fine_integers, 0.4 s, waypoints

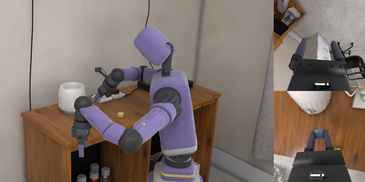R 396 -244 104, 55 -33 -77, -51 -86 0, 25. L 379 252 86, 0 0 -100, 0 100 0, 68. Camera 140 1584 814, 4 -94 -34, -100 -5 4
39629,-24450,10408,26966,-7372,9761,2527,37935,25202,8605,3,-31392,-4,6800

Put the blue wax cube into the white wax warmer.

47497,-27062,16885,29225,-1577,10621,2043,37937,25178,8617,4,-31404,-5,6800
